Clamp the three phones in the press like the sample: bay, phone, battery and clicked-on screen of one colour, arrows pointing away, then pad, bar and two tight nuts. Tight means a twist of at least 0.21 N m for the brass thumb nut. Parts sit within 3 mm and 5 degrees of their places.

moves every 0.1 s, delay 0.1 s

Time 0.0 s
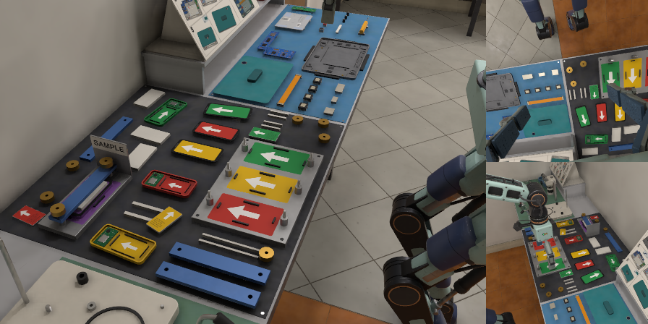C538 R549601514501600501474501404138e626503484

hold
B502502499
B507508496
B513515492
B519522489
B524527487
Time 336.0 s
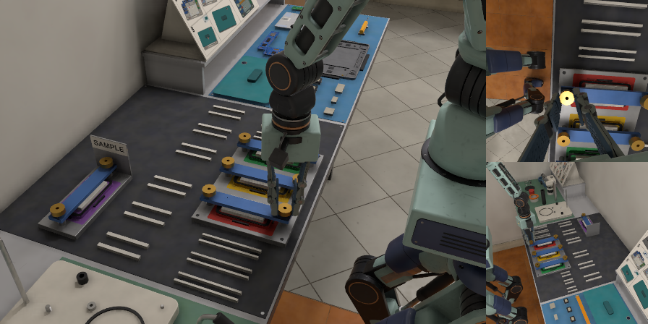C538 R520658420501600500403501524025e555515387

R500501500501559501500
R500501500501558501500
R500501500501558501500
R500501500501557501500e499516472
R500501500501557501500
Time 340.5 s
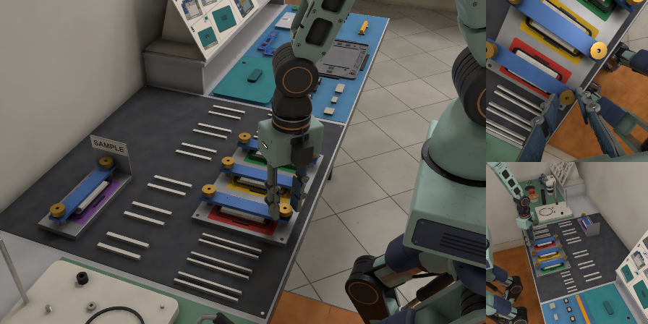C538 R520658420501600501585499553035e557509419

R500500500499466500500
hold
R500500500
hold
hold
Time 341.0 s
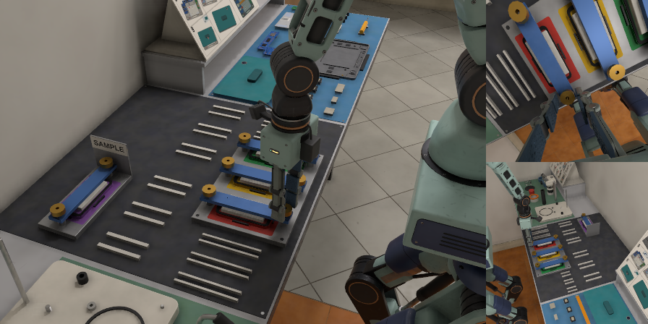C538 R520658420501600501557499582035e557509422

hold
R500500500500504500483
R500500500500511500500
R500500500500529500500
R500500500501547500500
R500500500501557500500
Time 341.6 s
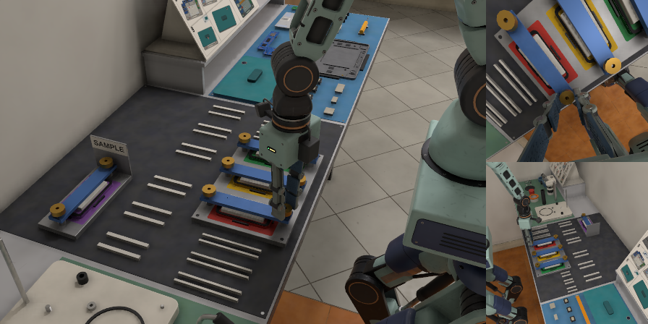C538 R520658420501600501579499561027e557509419

R500500500500558501500
R500500500500559501500e499500483
R500500500500558500500
R500500500500558500500
R500500500501558500500
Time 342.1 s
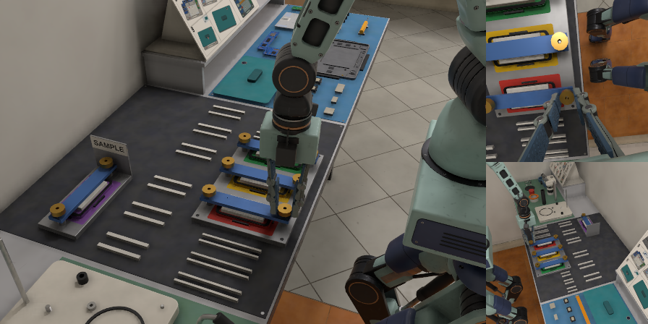C538 R520658420500600500594500467027e557509413

R500500500501558500500
R500500500500557500500
R500500500500558501500
R500500500500558501500
R500500500500557500500
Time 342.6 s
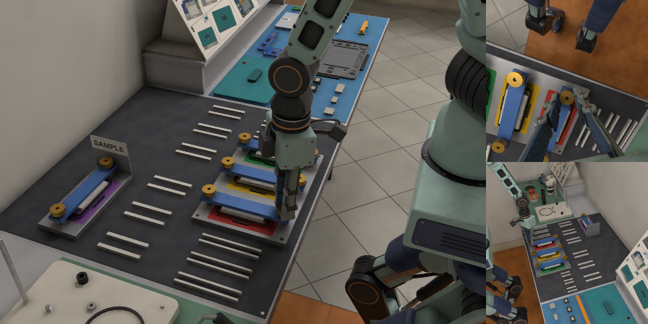C538 R520658420500600501502501400027e556510404

R500500500501557500500e499504479
R500500500501559500500
R500500500501557501500
R500500500500558501500
R500500500500558501500e498507477
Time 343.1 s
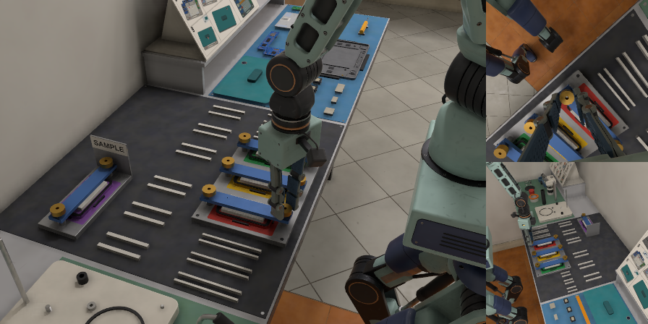C538 R520658420501600501419501442026e556512396

R500500500500558500500
R500501500501558500500
R500501500501558501500
R500501500501558501500
R500501500501557501500
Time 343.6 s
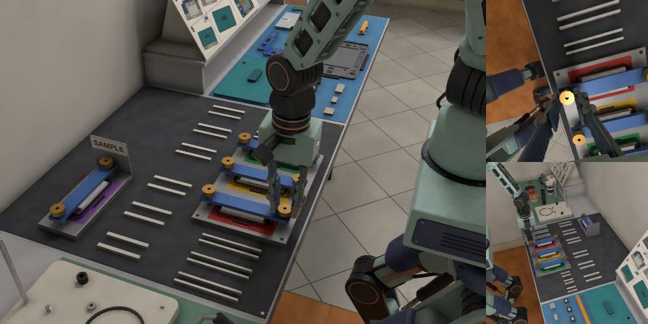C538 R520658420501600501417500556026e554517382

R500501500501557501500e498515472
R500501500500557501500
R500501500501557501500
R500501500501558500500e499520472
R500501500500558500500
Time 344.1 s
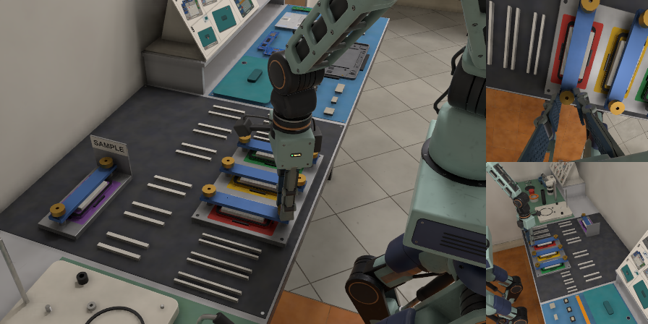C538 R520658420500600500499500600026e554523371

R500501500500557501500
R500501500501554501500e498519477
R500501500501533500500
R500501500500513499500
hold
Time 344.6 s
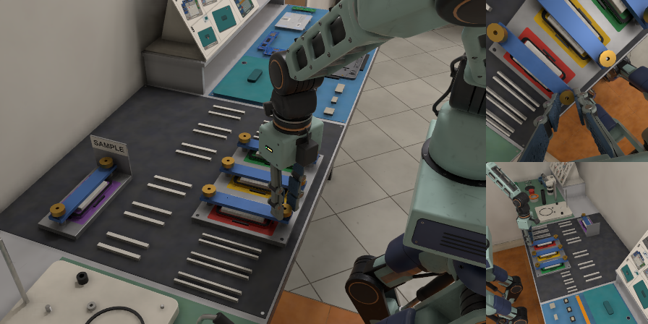C538 R520658419500600501581499558026e553533359

hold
R500501500500496500515
R500501500500488500508
R500500500500470500500
R501500500500451499500
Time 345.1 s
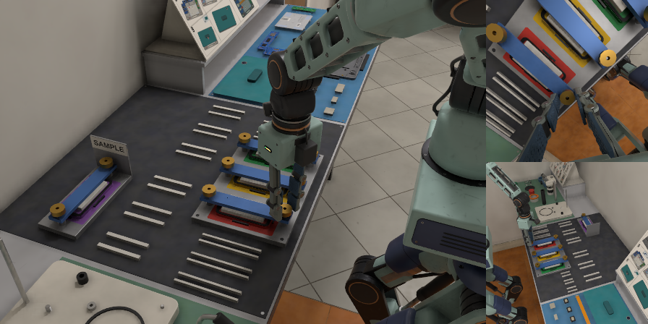C538 R520658419500600501573499568034e553530362

R501500500500444499500
R500500500500441500500e504483521
R500499500500441500500
R500499500500442499500
R499500500500442499500
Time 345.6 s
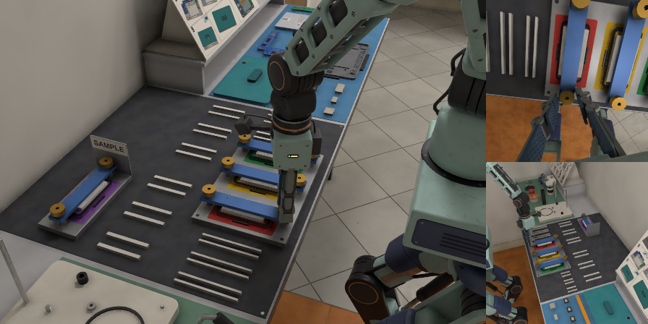C538 R520658419500600501476499597035e554521374

R500500500500441500500
R500500500500441500500
R500500501500443499500
R500500500500442499500
R500499500500441500500e502492521
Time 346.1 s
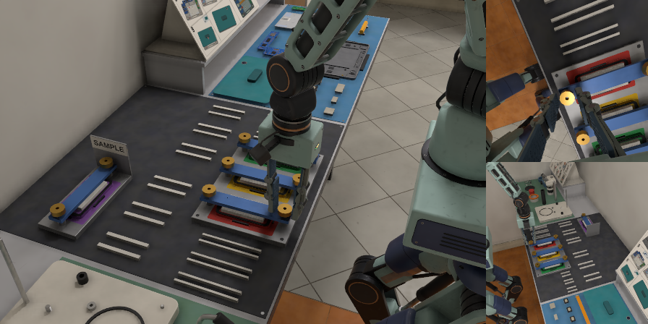C538 R520658420501600501403500523034e555514389

R501499500500442500500
R500500500500443499500
R500500500500443499500
R500500500500441499500
R500500500500441499500
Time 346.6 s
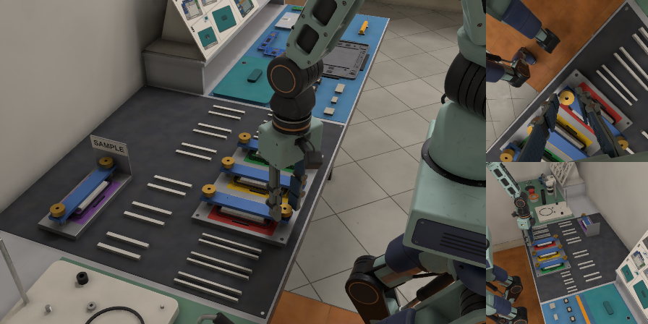C538 R520658420500600501427501432034e556511397

R500500500500442499500
R500500500499441499500e501498515
R500500500499442499500
R500500500500443500500
R500500500500443500500
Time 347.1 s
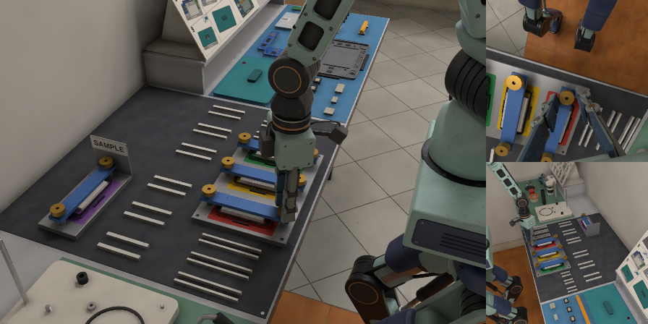C538 R520658420501600501539501408034e556510408

R500500500500442500500
R499499500500441500500
R500499500500442499500
R501500500500442499500
R500501500500441499500e500500511
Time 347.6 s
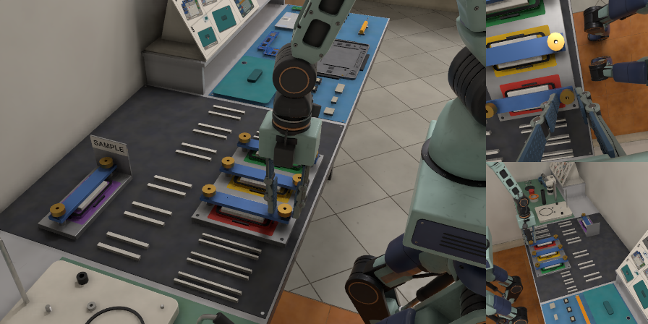C538 R520658420500600501598500482034e557509414

R500500500499442500500
R500500500499441500500
R501500501500446500500
R500500500500467500500
R500500500500488500500
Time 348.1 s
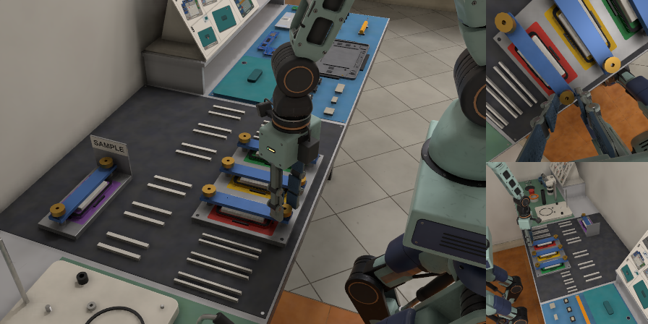C538 R520658420500600501562499578034e558509422

R500500500
hold
R500500500500501500483
R500500500500504500500
R500500500500511500500
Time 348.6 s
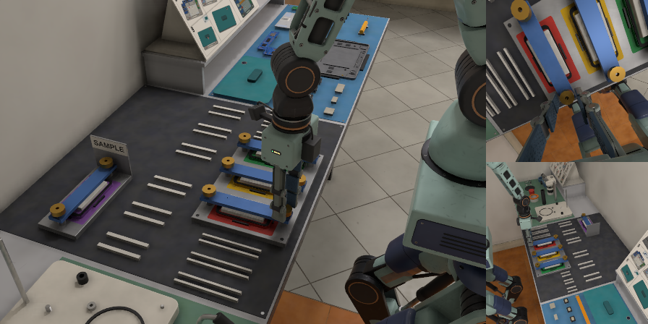C538 R520658420500600501554499584031e558509422

R500500500500530500500
R500500500500549500500e498499486
R500500500500556500500
R500500500500558500500
R500500500501558500500
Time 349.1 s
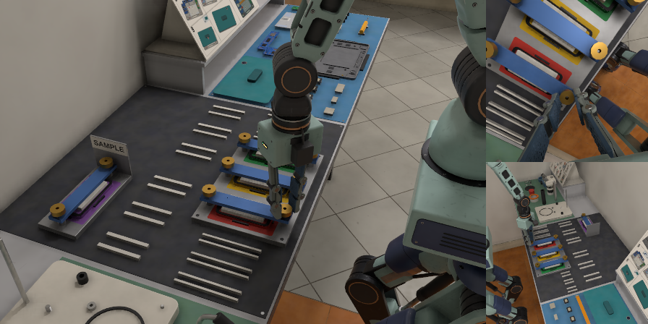C538 R520658420501600501594499535026e557509418

R500500500501559500500
R500500500500558501500
R500500500500557501500
R500500500501558500500
R500500500501558500500e499502480
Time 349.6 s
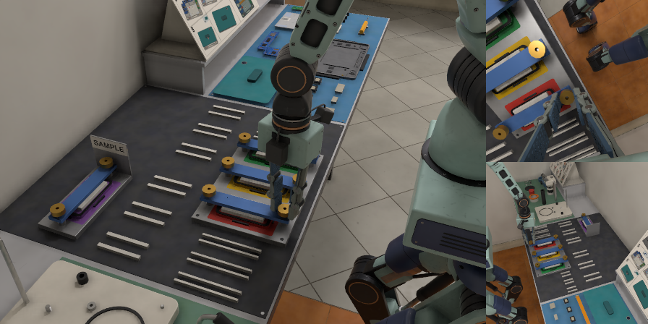C538 R520658420500600500574500433026e557509411

R500500500501558501500
R500500500501558501500
R500500500500557500500
R500500500500558500500
R500500500501558500500
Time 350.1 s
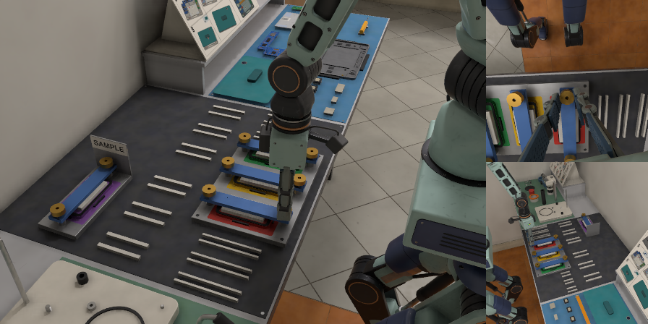C538 R520658420501600500463501407026e556511401

R500500500501557500500e498505478
R500500500500557501500
R500500500501559501500
R500500500501559501500
R500500500500558501500e498509475
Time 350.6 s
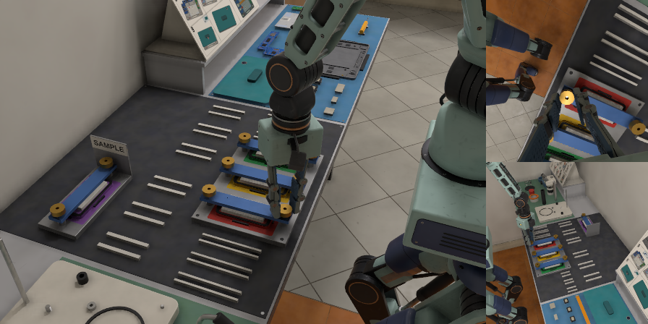C538 R520658420501600501401501490026e555514389

R500501500500557501500
R500501500501558501500
R500501500501559500500
R500501500501558501500
R500501500501558501500
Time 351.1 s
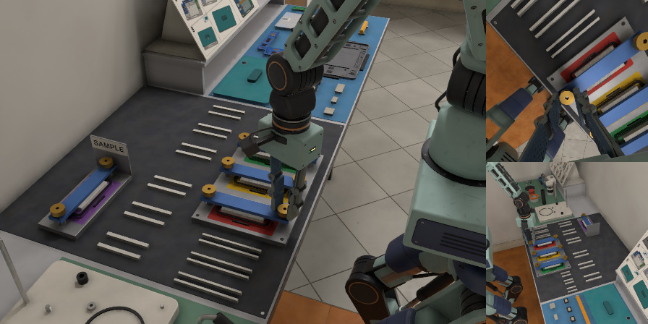C538 R520658420501600500445500584026e554520376

R500501500501554501500e499517473
R500501500501534500500
hold
hold
R501501500500500500500
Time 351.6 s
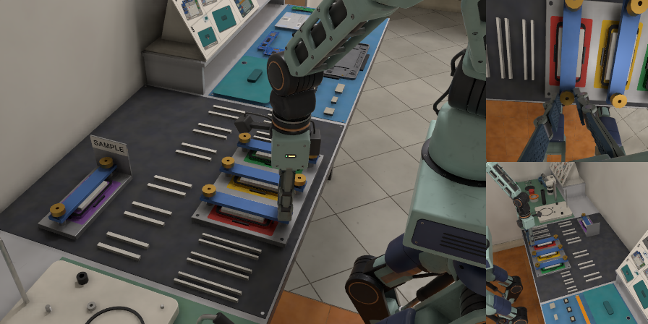C538 R520658419500600501504499600027e554525369

hold
R501501500500503500500
R501501500500517500500
R500501500500529500500
R500500500500522500500
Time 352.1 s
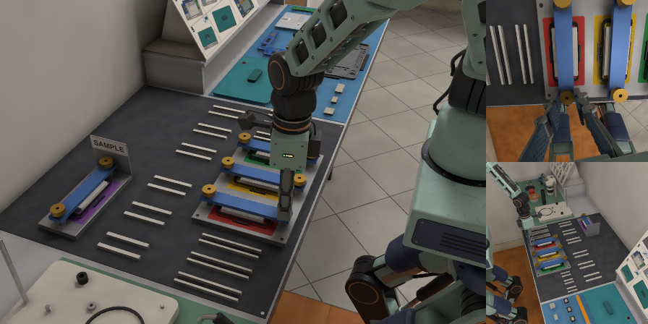C538 R520658419500600501528499596025e553526367

R500500500
hold
R500500500500502500490
hold
R500500500500501500514
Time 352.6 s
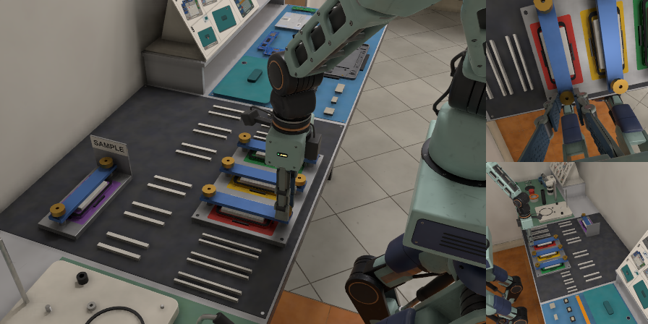C538 R520658420500600501533499594025e553527366

R500500500500501500512
hold
hold
hold
hold
R497485502500496500500
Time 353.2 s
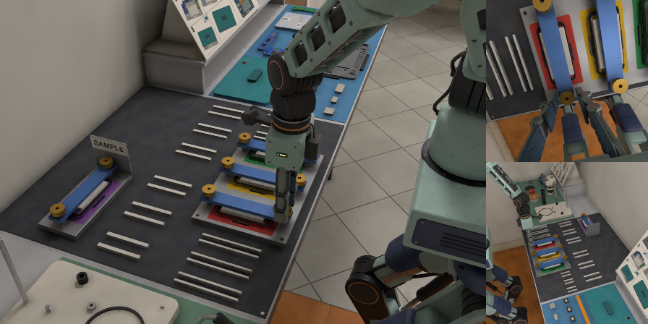C538 R520658419500600501534499594037e553527366

R493470505500490500500e518488502
R485459512500480500500
R477454519500471500500
R473452524499467499500
R473453525499466499500
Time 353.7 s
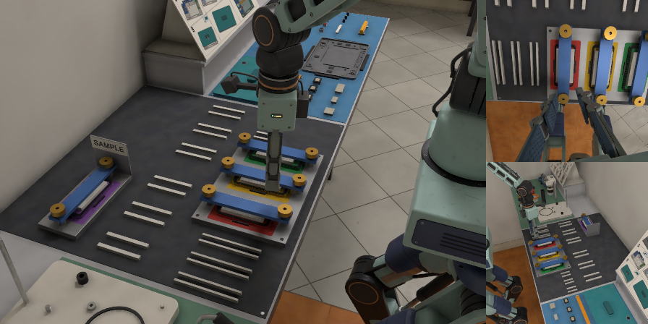C538 R511637427500600500494500600037e561518374

R478465520500472499500
R484477514500480500500
R492490507500489500500
R497497503
hold
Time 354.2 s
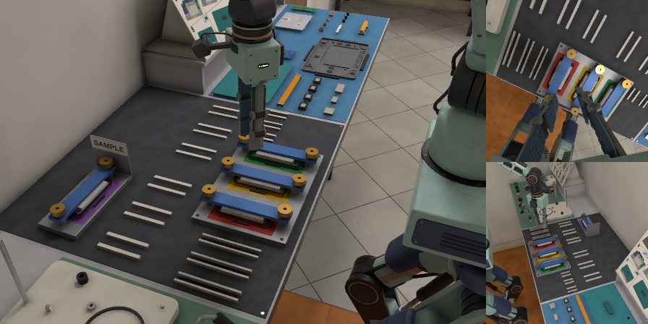C538 R504626434501600500463501593037e560514382

R500500500
hold
hold
hold
hold
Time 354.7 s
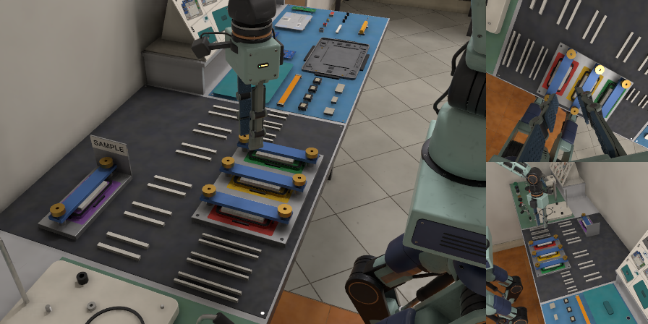C538 R504626434501600500464501593037e560514382

hold
hold
hold
hold
hold
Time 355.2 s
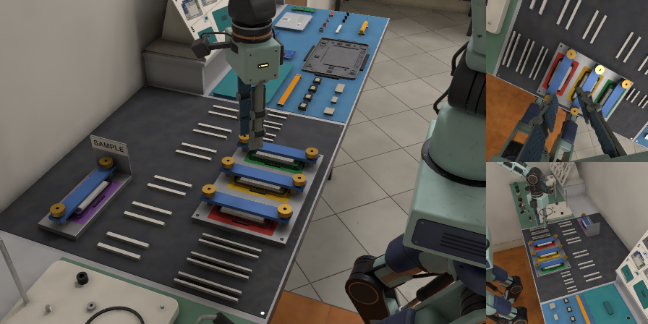C538 R504626434501600500464501593037e560514382

done
